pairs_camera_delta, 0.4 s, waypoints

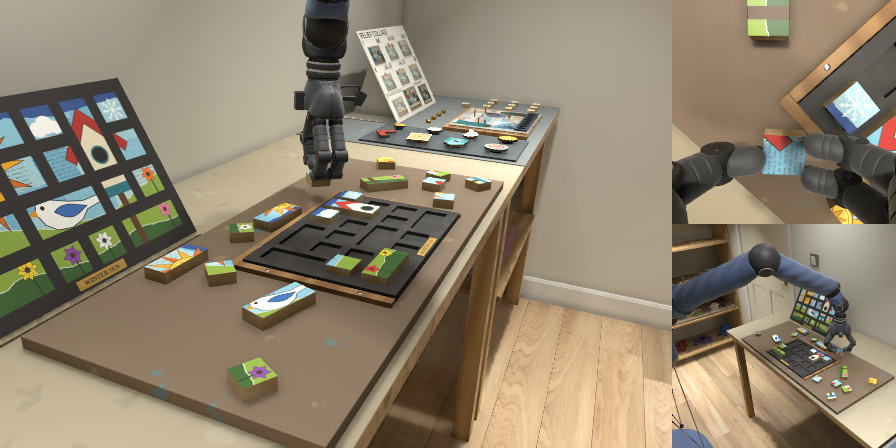R -33 -92 1094, -6 93 36, 33 36 -87, 29, tips 0 -26 159, 15 25 160, -15 25 160. Base. Camera 1190, 3 -93 -38

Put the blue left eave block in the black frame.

position x=+35 y=+29 z=-86 rotation rx=+0.8 ry=-25.1 rz=-4.9 grip=-15 thumb thumb_x=+0 thumb_y=+4 thumb_z=-2 index index_x=+0 index_y=-3 index_z=-1 middle middle_x=+0 middle_y=-4 middle_z=-1 | base forward=+0 left=+0 turn_left=+0.0
